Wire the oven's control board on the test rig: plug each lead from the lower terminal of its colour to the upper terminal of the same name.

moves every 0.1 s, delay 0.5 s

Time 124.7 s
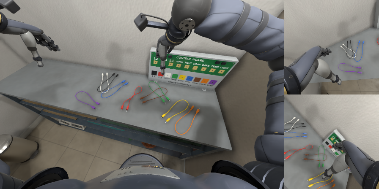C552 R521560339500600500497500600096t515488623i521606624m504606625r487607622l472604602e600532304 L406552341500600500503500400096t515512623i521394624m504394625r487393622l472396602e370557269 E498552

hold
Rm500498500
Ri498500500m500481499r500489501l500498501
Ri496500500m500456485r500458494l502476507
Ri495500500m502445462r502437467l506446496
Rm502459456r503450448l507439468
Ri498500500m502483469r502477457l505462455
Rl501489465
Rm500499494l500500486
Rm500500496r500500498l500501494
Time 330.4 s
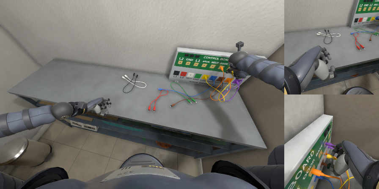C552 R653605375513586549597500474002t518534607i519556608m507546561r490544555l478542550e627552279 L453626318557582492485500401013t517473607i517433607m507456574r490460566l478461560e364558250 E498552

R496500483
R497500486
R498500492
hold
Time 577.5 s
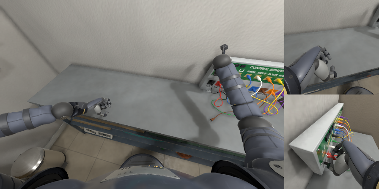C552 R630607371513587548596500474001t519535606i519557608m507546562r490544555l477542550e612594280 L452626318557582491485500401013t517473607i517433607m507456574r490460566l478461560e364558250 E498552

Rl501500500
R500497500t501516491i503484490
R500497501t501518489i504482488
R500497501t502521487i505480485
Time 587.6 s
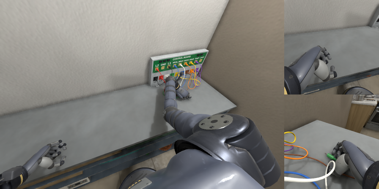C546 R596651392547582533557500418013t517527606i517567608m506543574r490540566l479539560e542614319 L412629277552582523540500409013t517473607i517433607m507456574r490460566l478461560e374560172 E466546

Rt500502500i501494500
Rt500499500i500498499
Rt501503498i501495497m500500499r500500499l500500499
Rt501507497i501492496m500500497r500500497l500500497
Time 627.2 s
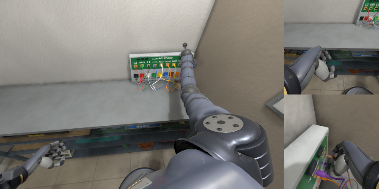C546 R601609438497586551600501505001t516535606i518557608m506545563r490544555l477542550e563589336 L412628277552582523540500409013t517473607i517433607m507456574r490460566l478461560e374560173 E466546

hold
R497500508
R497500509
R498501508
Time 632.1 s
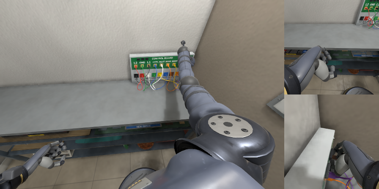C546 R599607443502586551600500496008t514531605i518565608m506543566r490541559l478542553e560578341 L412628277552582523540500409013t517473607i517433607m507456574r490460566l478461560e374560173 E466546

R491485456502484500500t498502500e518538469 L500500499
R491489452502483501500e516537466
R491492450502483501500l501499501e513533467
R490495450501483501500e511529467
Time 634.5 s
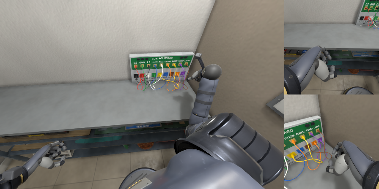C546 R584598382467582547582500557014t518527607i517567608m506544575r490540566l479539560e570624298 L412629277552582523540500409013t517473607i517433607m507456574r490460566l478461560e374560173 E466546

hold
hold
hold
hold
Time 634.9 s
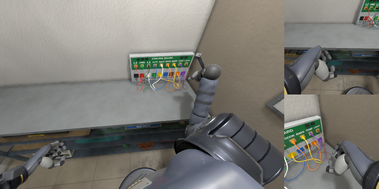C546 R584598382467582547582500557014t518527607i517567608m506544575r490540566l479539560e570624298 L412629277552582523540500409013t517473607i517433607m507456574r490460566l478461560e374560173 E466546

done
